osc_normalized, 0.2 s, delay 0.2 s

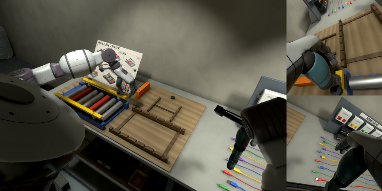R 636 -258 319, 0 0 -100, 100 0 0, 119, tips 21 -14 152, 30 130 154, 6 130 155. L 728 429 126, -1 0 -100, -54 84 1, 30, tips 22 -35 152, 30 -86 154, 6 -85 154. Base. Camera 128 -287 795, 59 56 -59, 72 -70 6

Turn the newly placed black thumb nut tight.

[0.000, 0.000, 0.000, 0.000, 0.000, 0.000, -1.00, 0.000, 0.000, 0.000, 0.000, 0.000, 0.000, 0.000, 0.000, 0.000, 0.037, 0.102, -0.003, 0.000, 0.000, 0.000, 0.41, 0.003, 0.006, -0.001, 0.000, 0.000, 0.000, 0.000, 0.000, 0.000, 0.000, 0.000, 0.000]
